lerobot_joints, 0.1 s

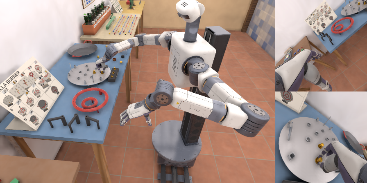R joints 60 55 -65 101 39 -80 71, 610 -327 45, 1 1 -100, 89 -45 0, 2, tips 10 34 124, 17 57 125, 7 45 62, -10 43 56, -22 42 51. L joints 76 100 -60 121 99 -66 3, 421 410 223, 0 0 -100, -94 34 0, 96, tips 15 12 123, 21 -106 124, 4 -106 125, -13 -107 122, -28 -104 102. Torso joints 622. Base. Camera 489 931 819, -11 -77 -63, -99 14 -1
{"right_j1.pos": 60.5, "right_j2.pos": 55.0, "right_j3.pos": -64.8, "right_j4.pos": 100.8, "right_j5.pos": 39.4, "right_j6.pos": -79.5, "right_j7.pos": 71.0, "right_grip.pos": 2, "right_thumb_x.pos": 10.0, "right_thumb_y.pos": 34.1, "right_thumb_z.pos": 123.8, "right_index_x.pos": 16.8, "right_index_y.pos": 57.4, "right_index_z.pos": 125.1, "right_middle_x.pos": 6.7, "right_middle_y.pos": 45.4, "right_middle_z.pos": 62.2, "right_ring_x.pos": -10.0, "right_ring_y.pos": 42.8, "right_ring_z.pos": 55.8, "right_little_x.pos": -21.9, "right_little_y.pos": 42.0, "right_little_z.pos": 50.7, "left_j1.pos": 76.3, "left_j2.pos": 99.7, "left_j3.pos": -59.9, "left_j4.pos": 120.9, "left_j5.pos": 98.6, "left_j6.pos": -66.0, "left_j7.pos": 3.3, "left_grip.pos": 100, "left_thumb_x.pos": 15.1, "left_thumb_y.pos": 12.0, "left_thumb_z.pos": 123.1, "left_index_x.pos": 21.1, "left_index_y.pos": -105.7, "left_index_z.pos": 124.2, "left_middle_x.pos": 4.0, "left_middle_y.pos": -106.2, "left_middle_z.pos": 125.3, "left_ring_x.pos": -12.5, "left_ring_y.pos": -106.9, "left_ring_z.pos": 121.5, "left_little_x.pos": -28.1, "left_little_y.pos": -104.4, "left_little_z.pos": 102.2, "t1.pos": 622.3, "forward.pos": 0.0, "left.pos": 0.0, "turn_left.pos": 0.0}

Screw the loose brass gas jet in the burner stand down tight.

{"right_j1.pos": 61.1, "right_j2.pos": 53.8, "right_j3.pos": -65.2, "right_j4.pos": 100.4, "right_j5.pos": 38.5, "right_j6.pos": -82.8, "right_j7.pos": 74.7, "right_grip.pos": 0, "right_thumb_x.pos": 21.4, "right_thumb_y.pos": 52.8, "right_thumb_z.pos": 117.8, "right_index_x.pos": 18.7, "right_index_y.pos": 41.8, "right_index_z.pos": 119.0, "right_middle_x.pos": 6.7, "right_middle_y.pos": 45.4, "right_middle_z.pos": 62.1, "right_ring_x.pos": -10.1, "right_ring_y.pos": 43.1, "right_ring_z.pos": 55.7, "right_little_x.pos": -21.6, "right_little_y.pos": 42.0, "right_little_z.pos": 50.6, "left_j1.pos": 76.4, "left_j2.pos": 99.8, "left_j3.pos": -59.9, "left_j4.pos": 121.0, "left_j5.pos": 98.7, "left_j6.pos": -65.9, "left_j7.pos": 3.3, "left_grip.pos": 100, "left_thumb_x.pos": 15.1, "left_thumb_y.pos": 12.0, "left_thumb_z.pos": 123.1, "left_index_x.pos": 21.1, "left_index_y.pos": -105.7, "left_index_z.pos": 124.2, "left_middle_x.pos": 4.0, "left_middle_y.pos": -106.2, "left_middle_z.pos": 125.3, "left_ring_x.pos": -12.5, "left_ring_y.pos": -106.9, "left_ring_z.pos": 121.5, "left_little_x.pos": -28.1, "left_little_y.pos": -104.4, "left_little_z.pos": 102.2, "t1.pos": 622.1, "forward.pos": -0.1, "left.pos": -0.1, "turn_left.pos": 0.0}
